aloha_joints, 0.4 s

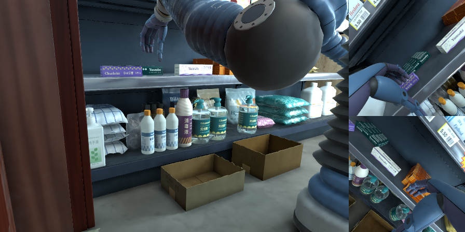R joints 49 16 -43 126 10 -111 48, 632 -16 628, 0 0 -100, 100 0 0, 116, tips 15 -27 139, 23 111 142, 6 111 142, -11 112 137. L joints 17 40 4 120 28 -60 17, 709 460 571, 34 0 -94, -94 2 -34, 88, tips 15 10 141, 23 -93 142, 6 -93 142, -11 -94 138. Torso joints 137. Camera -87 844 530, 84 -50 -22, -51 -86 1
[0.297, 0.690, 0.071, 2.087, 0.495, -1.056, 0.292, 0.76, 0.015, 0.010, 0.141, 0.023, -0.093, 0.142, 0.006, -0.093, 0.142, -0.011, -0.094, 0.138, 0.854, 0.287, -0.746, 2.194, 0.168, -1.936, 0.839, 1.00, 0.015, -0.027, 0.139, 0.023, 0.111, 0.142, 0.006, 0.111, 0.142, -0.011, 0.112, 0.137, 0.137]

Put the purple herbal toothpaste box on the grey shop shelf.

done
